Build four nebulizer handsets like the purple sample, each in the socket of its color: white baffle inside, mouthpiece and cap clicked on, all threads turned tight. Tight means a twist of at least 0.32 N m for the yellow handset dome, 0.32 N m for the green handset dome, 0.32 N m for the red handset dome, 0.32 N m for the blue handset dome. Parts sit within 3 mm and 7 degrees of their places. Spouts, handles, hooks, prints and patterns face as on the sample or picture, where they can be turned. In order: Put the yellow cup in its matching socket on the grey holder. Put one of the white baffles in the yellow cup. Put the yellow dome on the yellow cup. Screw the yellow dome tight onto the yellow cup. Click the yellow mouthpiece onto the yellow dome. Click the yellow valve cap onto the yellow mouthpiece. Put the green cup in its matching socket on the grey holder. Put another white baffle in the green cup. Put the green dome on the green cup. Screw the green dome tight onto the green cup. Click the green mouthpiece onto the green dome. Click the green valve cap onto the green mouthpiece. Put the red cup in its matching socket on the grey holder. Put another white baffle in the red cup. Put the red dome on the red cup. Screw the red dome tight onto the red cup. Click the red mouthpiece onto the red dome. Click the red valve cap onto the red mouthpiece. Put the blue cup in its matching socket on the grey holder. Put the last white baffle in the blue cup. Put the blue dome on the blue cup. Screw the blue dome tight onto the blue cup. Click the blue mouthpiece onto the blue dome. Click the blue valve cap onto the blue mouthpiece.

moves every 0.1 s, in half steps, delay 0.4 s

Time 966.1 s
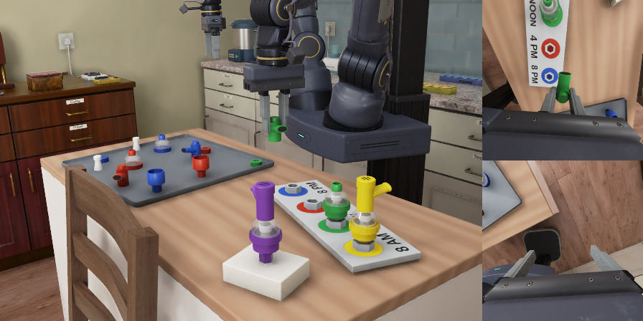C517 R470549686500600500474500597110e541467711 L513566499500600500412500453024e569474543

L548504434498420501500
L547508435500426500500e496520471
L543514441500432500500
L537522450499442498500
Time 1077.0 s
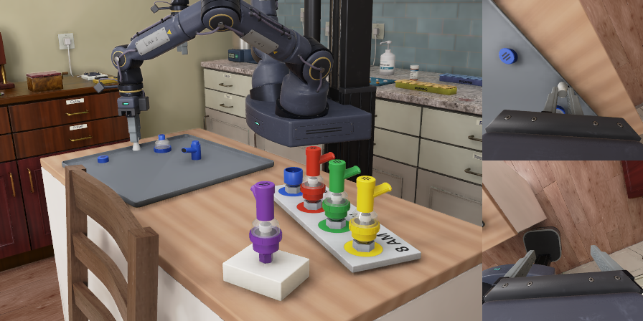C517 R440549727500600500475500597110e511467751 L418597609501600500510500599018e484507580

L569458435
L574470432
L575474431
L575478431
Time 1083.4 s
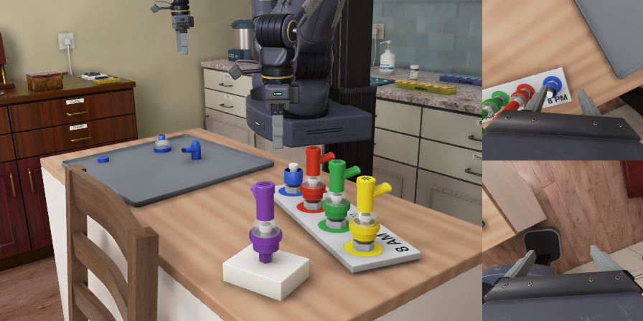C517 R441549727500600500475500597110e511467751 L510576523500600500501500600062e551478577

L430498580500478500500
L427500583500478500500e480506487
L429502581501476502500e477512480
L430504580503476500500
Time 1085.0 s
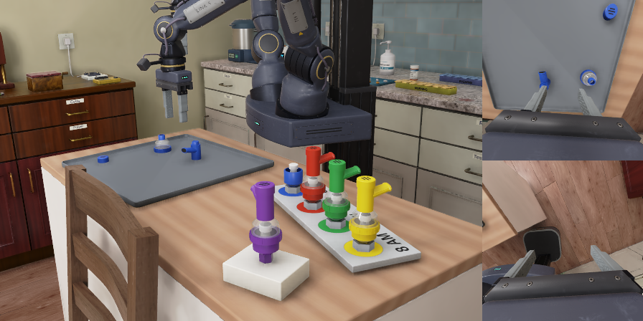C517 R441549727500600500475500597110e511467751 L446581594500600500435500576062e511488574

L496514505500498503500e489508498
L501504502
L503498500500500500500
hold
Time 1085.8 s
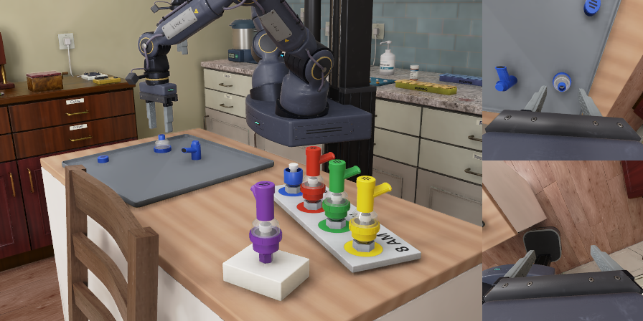C517 R440549727500600500475500597110e511467751 L437590605500600500428500569062e499493576

hold
hold
L502498499
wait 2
L502522499
L500546497
L500556497
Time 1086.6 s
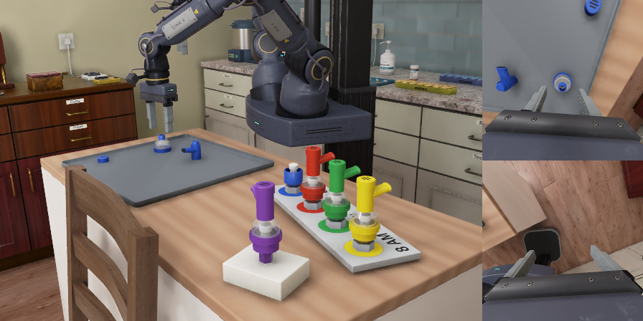C517 R440549727500600500475500597110e511467751 L437590604500600500428500569062e500493576

L502552499
L502538499
L501524502
L501510502
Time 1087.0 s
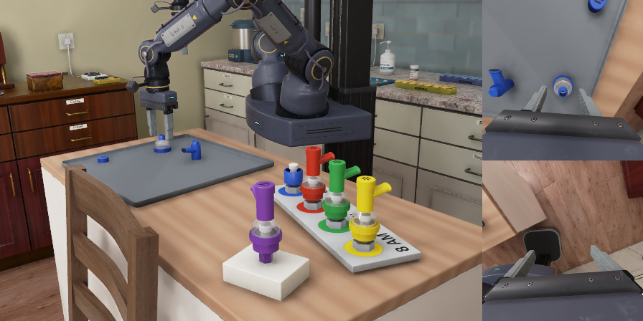C517 R440549727500600500475500597110e511467751 L437598604500600500428500569062e496497576

hold
hold
L502498499500500500481
hold
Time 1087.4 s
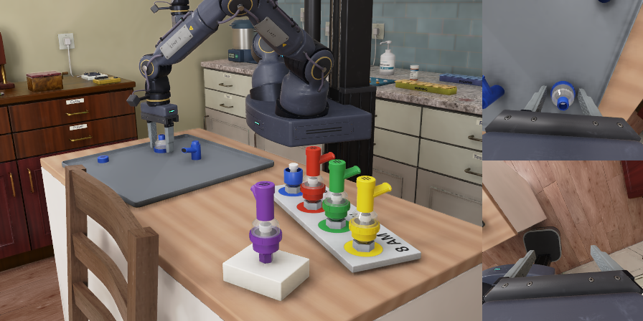C517 R440549727500600500475500597110e511467751 L437604604500600500428500569062e494499576

hold
hold
hold
hold
L501498502500500500494
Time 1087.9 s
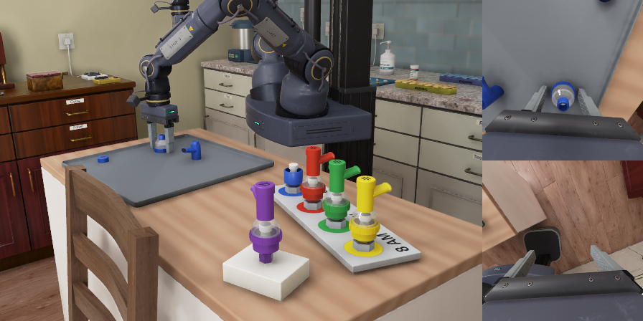C517 R440549727500600500475500597110e511467751 L437604604500600500428500569048e494499575

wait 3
L503480498500498500500
L510458493500494500500
L526442475500484500500e548464494
L545436453500472500500e569456488
L561442434500456500500e583452490
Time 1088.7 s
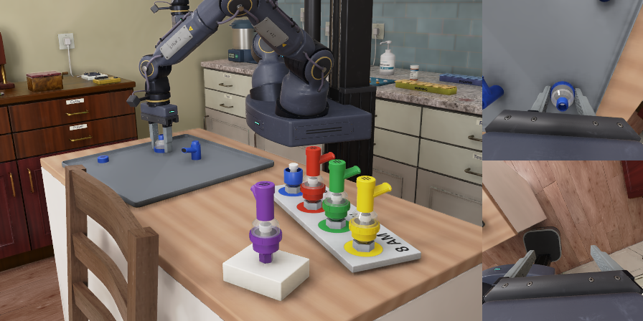C517 R440549727500600500475500597110e511467751 L437604604500600500428500569047e494499576

L569456428500444500500
L571466424500436500500
L574470422500430500500
L572476423502428499500
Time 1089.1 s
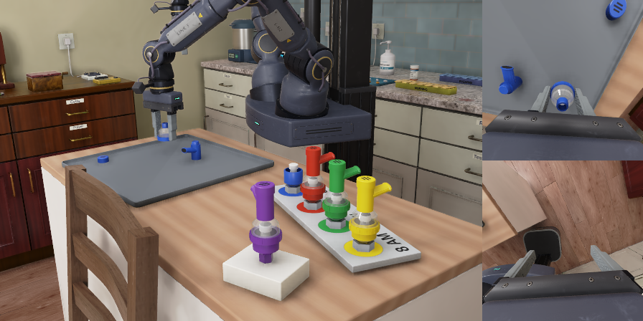C517 R440549727500600500475500597110e511467751 L443591597500600500417500556047e508489574

L574476419500426500500
L574480419500428500500
L572482423499430498500
L572484423499430498500
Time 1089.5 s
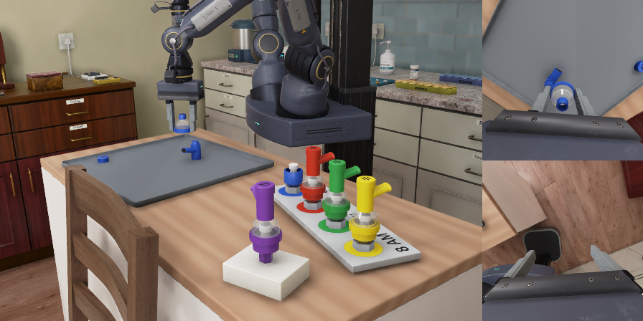C517 R440549727500600500475500597110e511467751 L459584580500600500400500510047e525480577

L574484419500428500500
L574486422500430500500
L575488421500428500500
L574490422500430500500
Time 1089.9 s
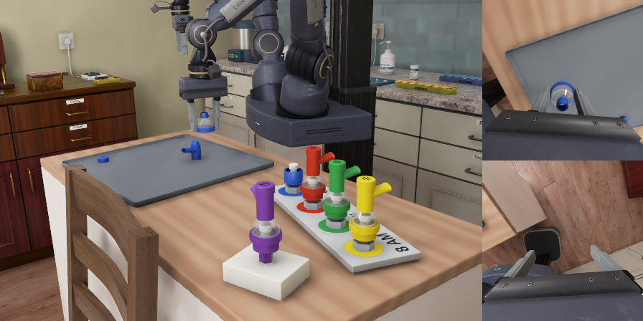C517 R440549727500600500475500597110e511467751 L475580562500600500411500455047e536475582

L577490419500428500500e516504495
L575492421499428498500
L575496421499428498500
L572500423500432500500
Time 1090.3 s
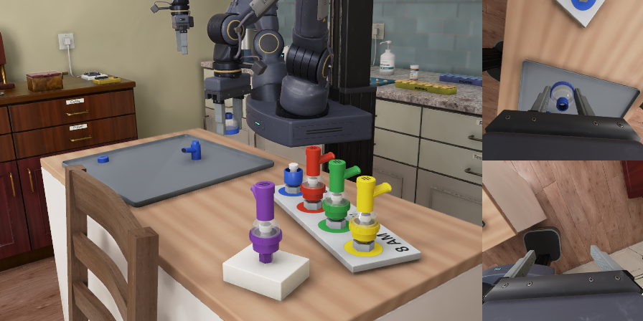C517 R440549727500600500475500597110e511467751 L491577544499600500447500415047e541473584

L572506423500436500500
L567516429500444500500
L554524442497456500500
L535528463497472500500
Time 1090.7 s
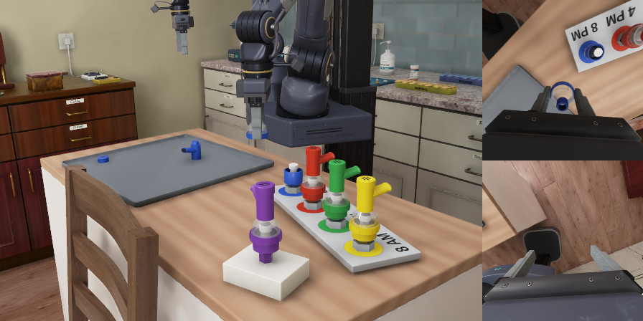C517 R441549727500600500475500597110e511467751 L507576526500600500500500400047e543475581

L520526483500484500500
L506514495500492500500
L503504500
hold
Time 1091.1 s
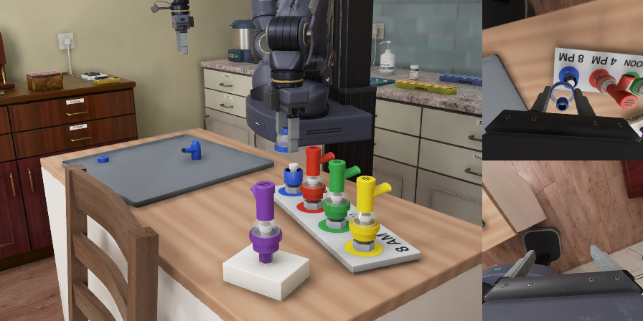C517 R441549727500600500475500597110e511467751 L520581512500600500538500408047e542480574

hold
hold
hold
L500496503
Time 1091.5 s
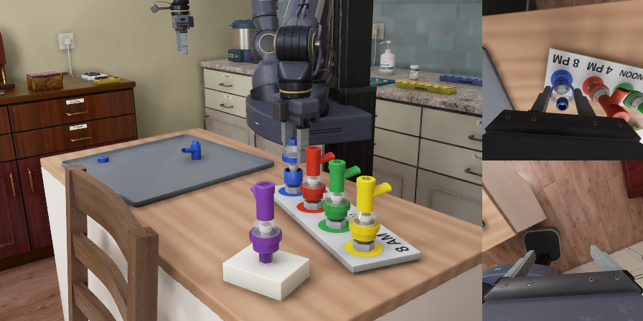C517 R441549727500600500475500597110e511467751 L522584510500600500543500410047e541481572

hold
L501498504
hold
L501498502
hold
L501508502
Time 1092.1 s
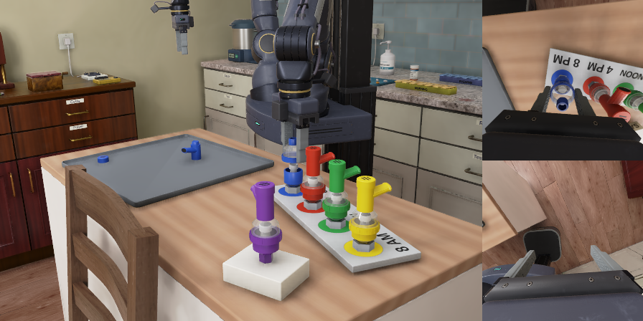C517 R441549727500600500475500597110e511467751 L521584511500600500543500410047e541481573

L500524503
L500532503
L500526503
L501520502e504508489
L501518502
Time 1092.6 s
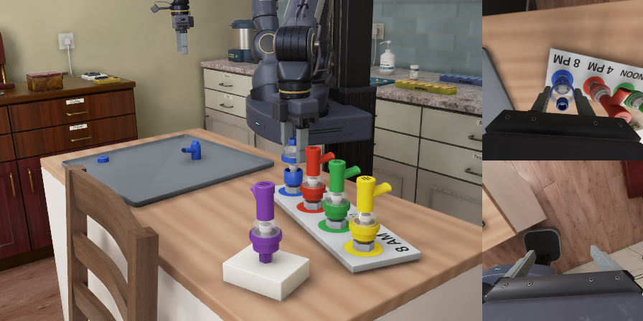C517 R441549727500600500475500597110e511467751 L521585511500600500543500410047e541482571

L502510503
L500506503
hold
hold
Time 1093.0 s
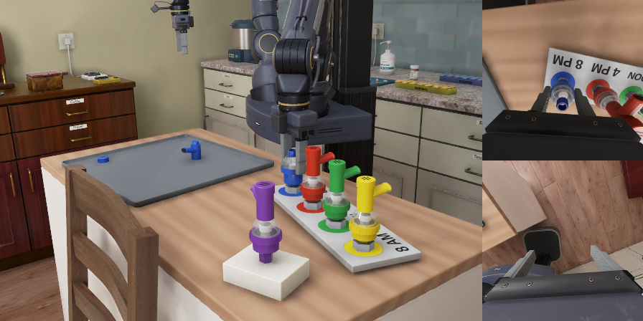C517 R440549727500600500475500597110e511467751 L521591511500600500543500410047e541484569

L501506502500530500506
L501506502500562500500
L500506503500586500500
L500506503500602500500
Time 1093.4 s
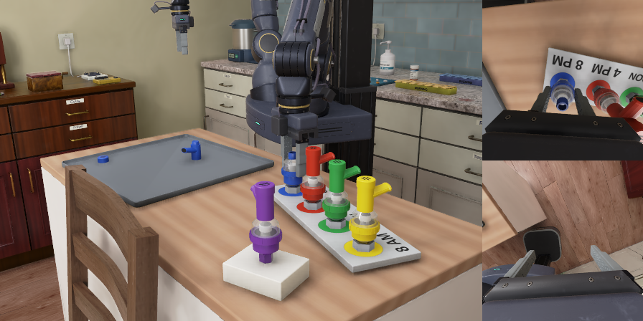C517 R441549727500600500475500597110e511467751 L521591511500600500543500410047e541484569

L501506504500610500500
L501506504503612500500e524510492
L501506504503608500500
L502506506502610499500
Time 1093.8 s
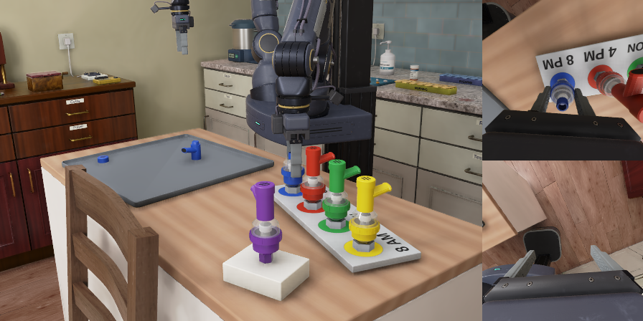C517 R441549727500600500475500597110e511467751 L521591511500600499485499401047e543484569

L502506506502610499500
L502506506502610499500
L502504506502610499500e523510490
L503504508502608499500
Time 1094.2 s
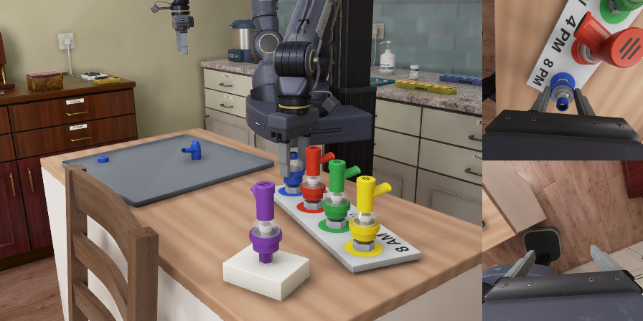C517 R441549727500600500475500597110e511467751 L521591510500600499417499444047e547485568

L503504508502610499500
L505504506502612499500
L504504505503608498500e521514492
L504504505500610497500
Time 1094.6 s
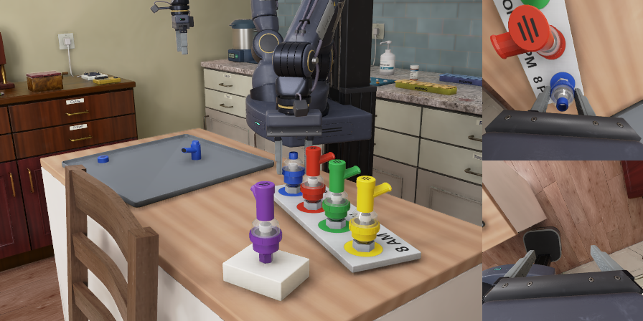C517 R441549727500600500475500597110e511467751 L521591510499600499402499522047e552487567

L505504506500608497500
L505504506502608499500e524514492
L505504504502610499500e526518491
L505504504502608499500
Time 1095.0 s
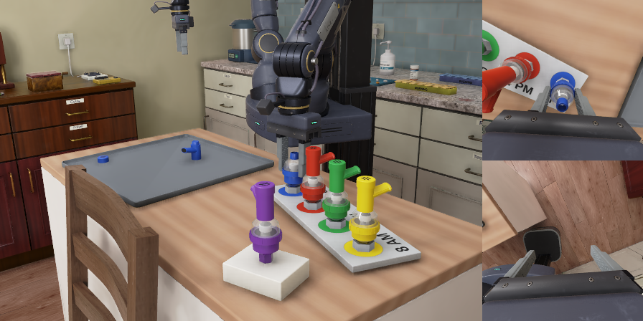C517 R441549727500600500475500597110e511467751 L521592510499600499451500587047e556489566

L505504504502612499500
L505502504500612497500
L505502504499612498500e527520492
L505502504500606500500
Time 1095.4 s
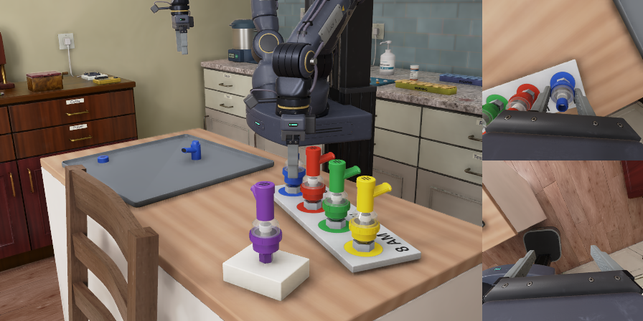C517 R441549727500600500475500597110e511467751 L521592511499600500529501596047e560492564

L505502504502594499500
L505502504500576497500
L505502504502544499500
L504502502502516499500
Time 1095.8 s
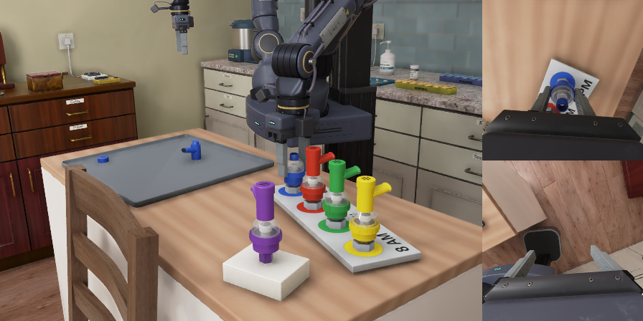C517 R441549727500600500475500597110e511467751 L521592511499600499590501544047e566495563

hold
hold
L504502502500500500510
hold
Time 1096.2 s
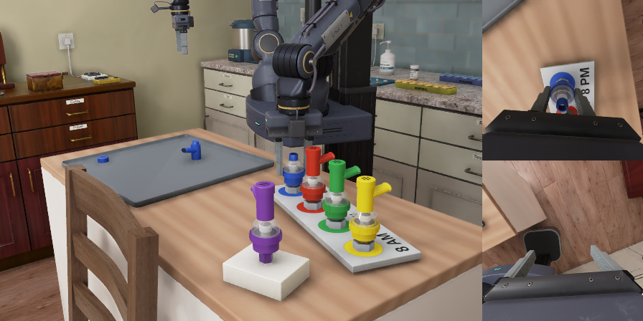C517 R441549727500600500475500597110e511467751 L521592511499600500600501509047e567497563

hold
hold
hold
L498496501
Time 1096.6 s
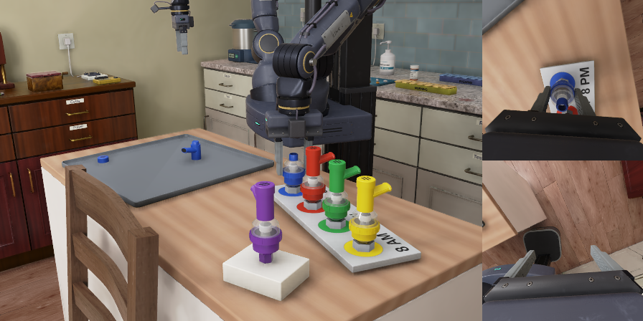C517 R441549727500600500475500597110e511467751 L521592511499600500600501509052e568497563

L497498500500484500500
L498498501500458500500
L500498503500434500500
L500498503500412500500e484488502
L501498502500404500500
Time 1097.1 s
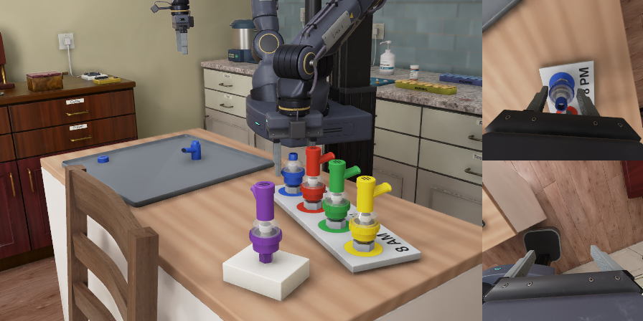C517 R441549727500600500475500597110e511467751 L521592511499600500599501511057e567497562

L501498502500400500500
L501498502500398500500
L501498502500398500500e482490503
L501498502500400500500
